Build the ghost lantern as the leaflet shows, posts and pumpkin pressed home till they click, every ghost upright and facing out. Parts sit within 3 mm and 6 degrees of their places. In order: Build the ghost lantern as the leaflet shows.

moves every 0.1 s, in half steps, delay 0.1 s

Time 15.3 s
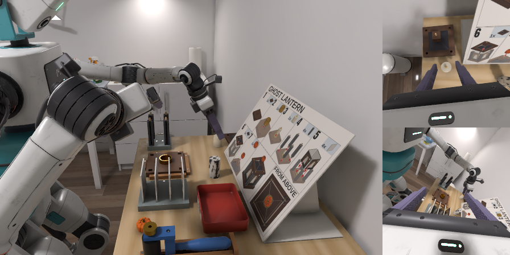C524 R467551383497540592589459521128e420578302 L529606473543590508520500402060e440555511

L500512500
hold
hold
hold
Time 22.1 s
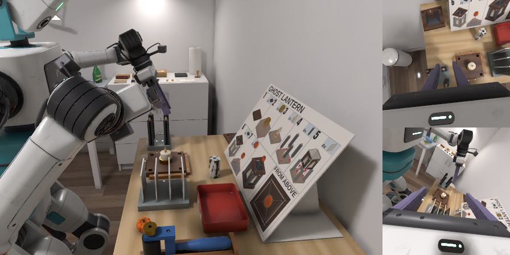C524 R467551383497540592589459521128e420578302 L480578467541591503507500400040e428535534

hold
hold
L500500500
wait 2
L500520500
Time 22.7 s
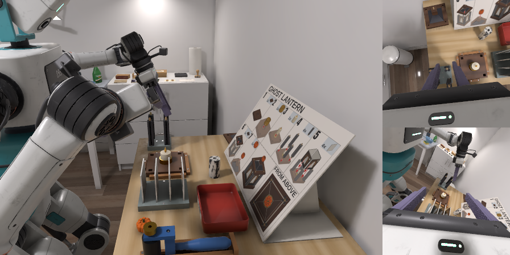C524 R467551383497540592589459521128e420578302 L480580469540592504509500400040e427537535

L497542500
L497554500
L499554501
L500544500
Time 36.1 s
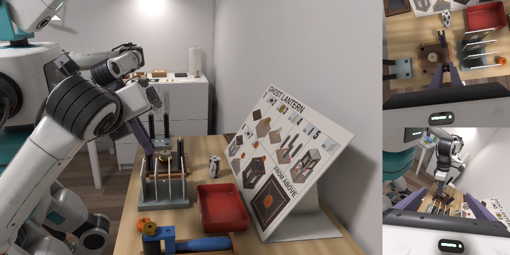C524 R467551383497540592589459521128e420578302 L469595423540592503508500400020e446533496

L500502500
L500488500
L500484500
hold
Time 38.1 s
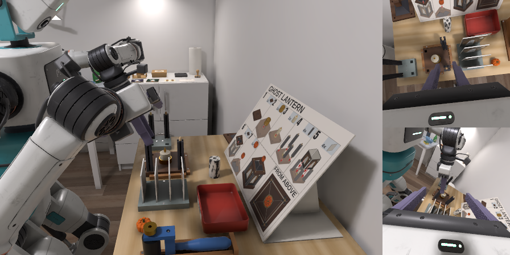C524 R467551383497540592589459521128e420578302 L469584423539592504509500400040e445528496

L511450580
L515468600
L516482604500500500500
L515490605
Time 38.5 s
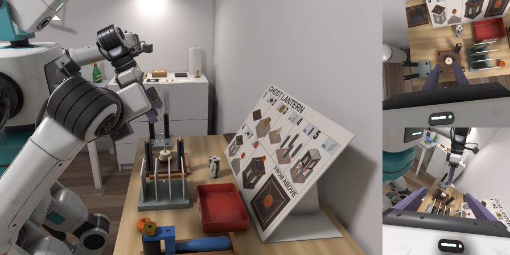C524 R467551383497540592589459521128e420578302 L472574441539592503509500400040e441524510

L514496607
L515502608
L517508607
L515514603501498499500
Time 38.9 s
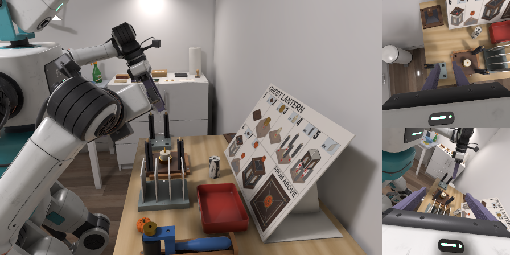C524 R467551383497540592589459521128e420578302 L476574465540592503508500400040e429528531

L515522594
L511528569
L505530542
L502518518
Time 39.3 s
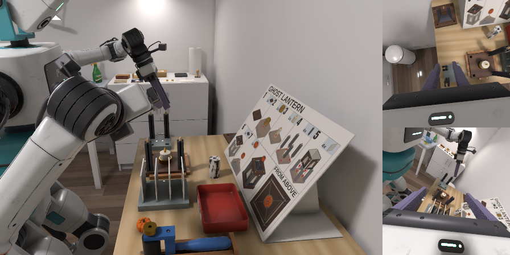C524 R467551383497540592589459521128e420578302 L478579483540592503509500400040e417533544

hold
hold
hold
hold
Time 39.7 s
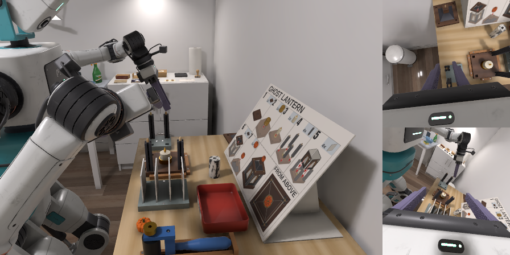C524 R467551383497540592589459521128e420578302 L478580484540592504509500400040e415534545

L500520500
L499542499e495516506
L499554499e495520506
L500554500e494520503
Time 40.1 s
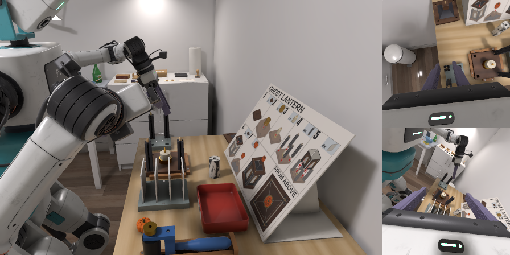C524 R467551383497540592589459521128e420578302 L478586484540591504509500400040e415536546

L500546500
L500532500
L500516500
hold
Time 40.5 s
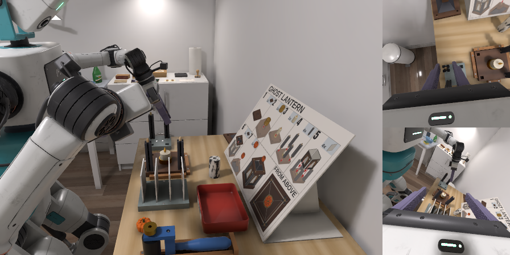C524 R467551383497540592589459521128e420578302 L478595484540592504509500400040e414540546

hold
L499500499500500500460
hold
L500500500
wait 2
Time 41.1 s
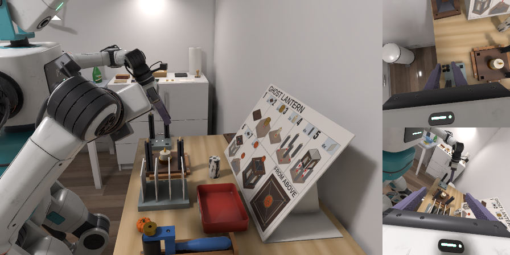C524 R467551383497540592589459521128e420578302 L478595484540591504509500400024e414540546

hold
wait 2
L500476500
L501454493
L508450461
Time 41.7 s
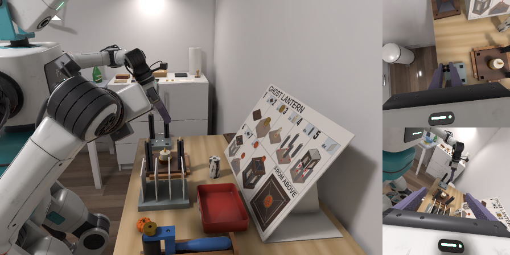C524 R467551383497540592589459521128e420578302 L478593484540591504509500400020e414540546

L513462429
L518476408500500500500
L518490403
L518504406499502499500
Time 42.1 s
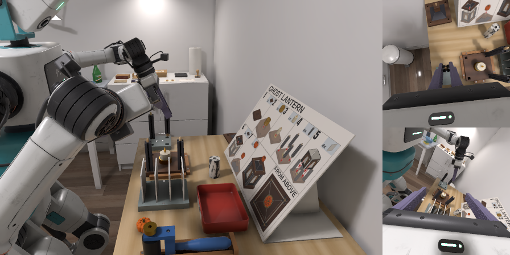C524 R467551383497540592589459521128e420578302 L481585470540592504509500400019e425535536

L518512411e549494431
L512518433
L507520460
L502514483
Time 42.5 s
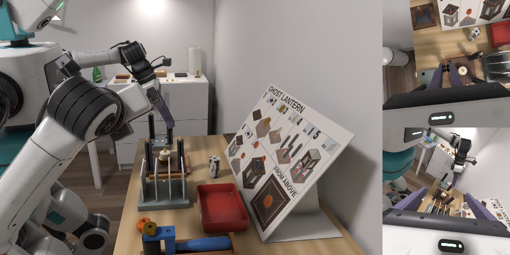C524 R467551383497540592589459521128e420578302 L484587452540592504508500400019e437534521

hold
hold
L500500500
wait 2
L521500503
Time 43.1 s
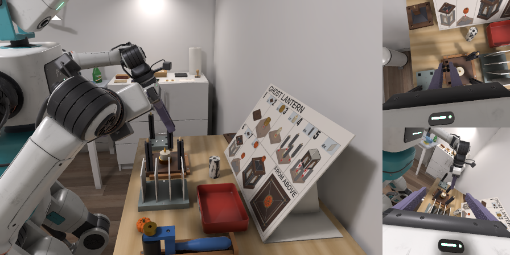C524 R467551383497540592589459521128e420578302 L484589449540591503508500400019e438535520

L540500504
L537506504
L524512503
L513516501
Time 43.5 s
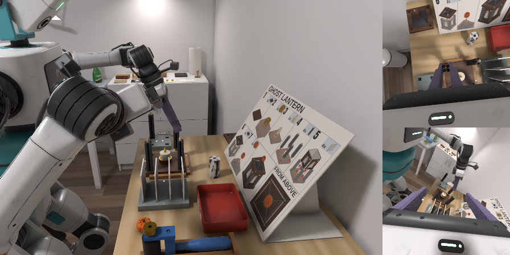C524 R467551383497540592589459521128e420578302 L491589450540592503508500400019e438536518

L504518498
L500520500
L499520501
L500514500
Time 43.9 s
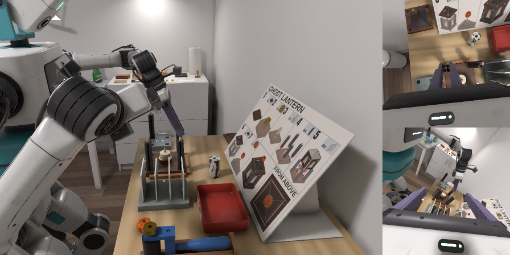C524 R467551383497540592589459521128e420578302 L492593450540591503508500400020e438538518

hold
hold
L500500500
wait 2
L500514500
L500526500
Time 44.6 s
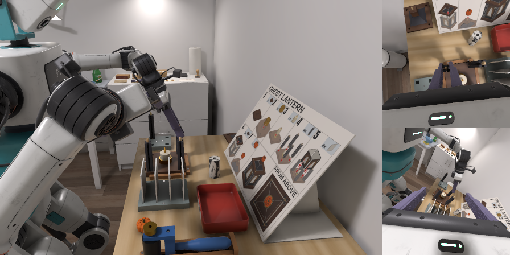C524 R467551383497540592589459521128e420578302 L492595450541591503508500400019e438539518

L500528500501500501500
L500524500
L500506500
L500490500
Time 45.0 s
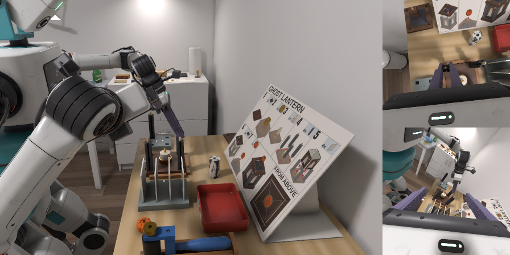C524 R467551383497540592589459521128e420578302 L492595450541591503508500400020e438539518

L499488499
L499488499
hold
hold
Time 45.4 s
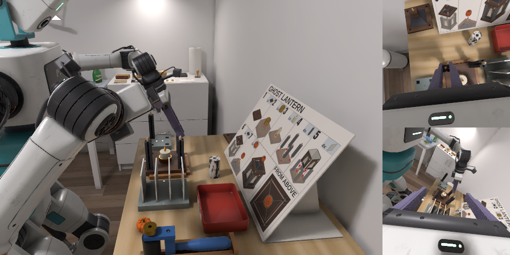C524 R467551383497540592589459521128e420578302 L492594450541591504508501400019e439538518

L499498501
hold
hold
L500504500
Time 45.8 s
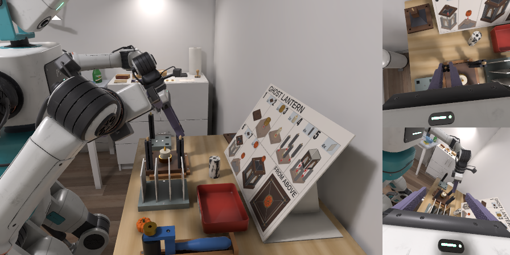C524 R467551383497540592589459521128e420578302 L492594450541591504508500400019e439538518

L500510500499500501517
L499508501
hold
hold
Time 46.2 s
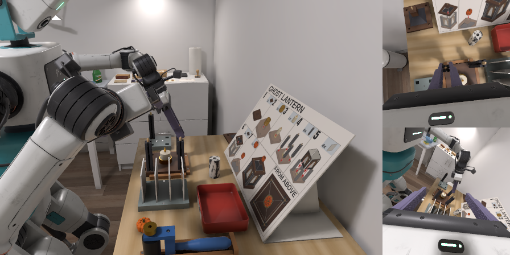C524 R467551383497540592589459521128e420578302 L492595450540591503508500400023e438539518

hold
hold
L500498497
L499478499
L500456500500500500504
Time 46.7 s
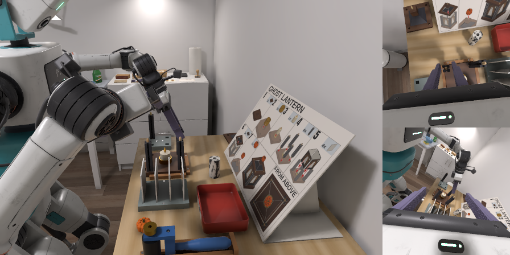C524 R467551383497540592589459521128e420578302 L492595450540592503508500400036e438539518

L501440501
L496436504
L476442527
L456454549
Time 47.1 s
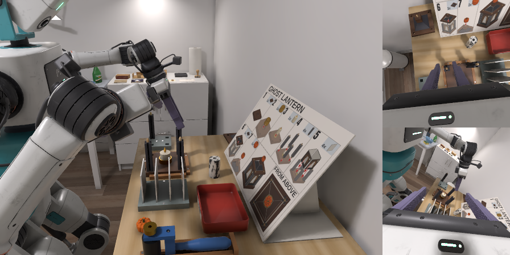C524 R467551383497540592589459521128e420578302 L492583450540592503508500400040e438533518

L444470565
L438484571
L436494574500498503500
L434502575
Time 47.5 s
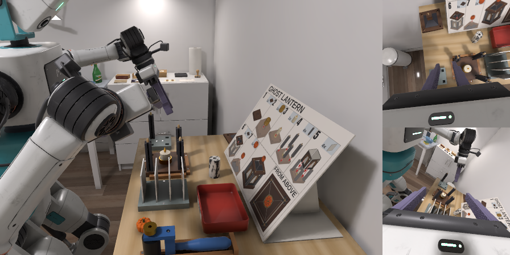C524 R467551383497540592589459521128e420578302 L480576463541591503508499400040e430530531

L437510573
L442516564
L458522546
L474524528e464508524
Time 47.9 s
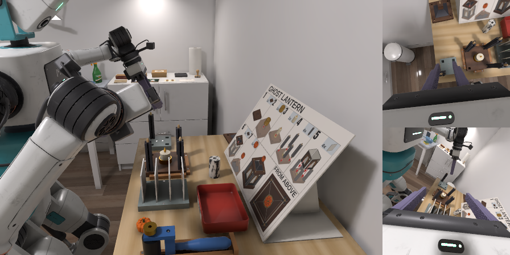C524 R467551383497540592589459521128e420578302 L467577479540591503509499400040e415533545

L488516513e482500511
hold
hold
hold
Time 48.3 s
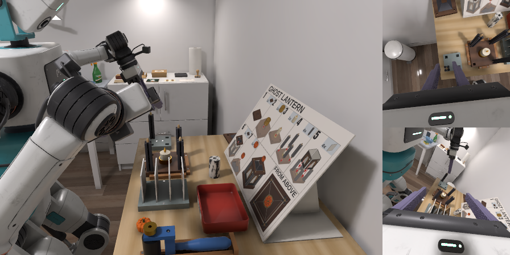C524 R467551383497540592589459521128e420578302 L463580482540592503509500400040e410534549

hold
L499520501501500501500
L499542501
L500554500
L500554500
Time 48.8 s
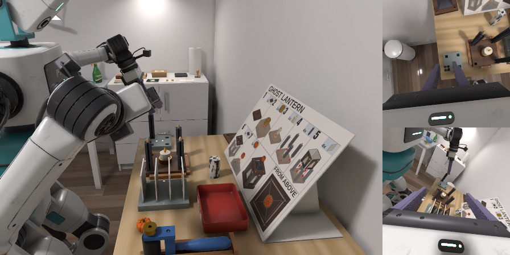C524 R467551383497540592589459521128e420578302 L463585483539592504509501400040e410536549

L499546501
L500532500
L500518500
hold
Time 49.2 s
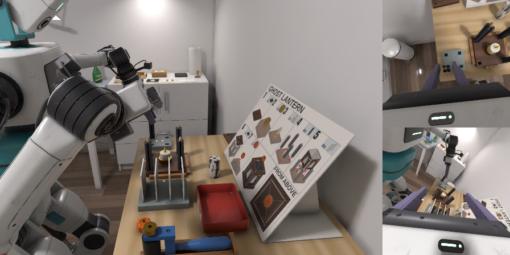C524 R467551383497540592589459521128e420578302 L463595483539592504509500400040e409541549

hold
L500498500500500500460
hold
hold
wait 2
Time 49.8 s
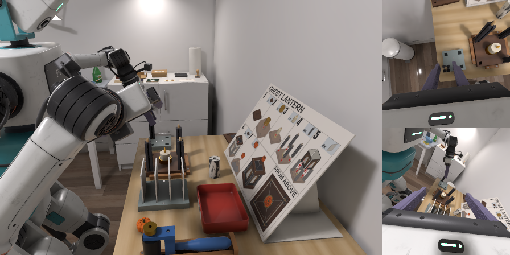C524 R467551383497540592589459521128e420578302 L463595483539592504509500400030e409542549

hold
hold
hold
L499476499
L500454492
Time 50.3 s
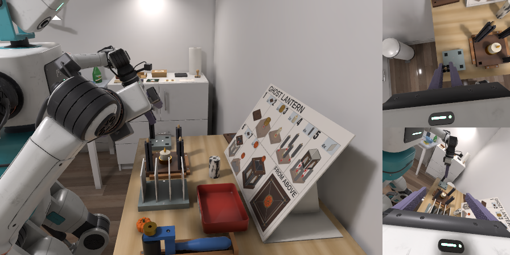C524 R467551383497540592589459521128e420578302 L463595483539592504509500400019e409542549

L505452462
L511462429e571470451
L511478407
L511492402
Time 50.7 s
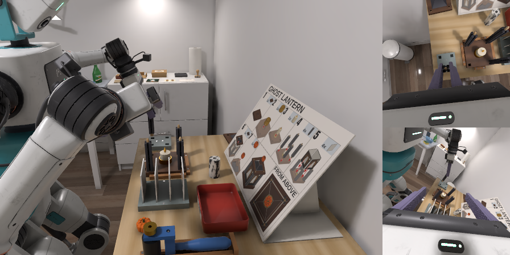C524 R467551383497540592589459521128e420578302 L465585472539592504509501400019e418536543

L511502405
L511510410497502500500
L508518434
L505522459
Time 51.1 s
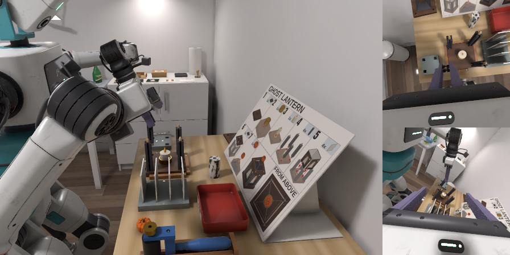C524 R467551383497540592589459521128e420578302 L467586453538592504509501400019e434534525

L502514480
hold
hold
hold
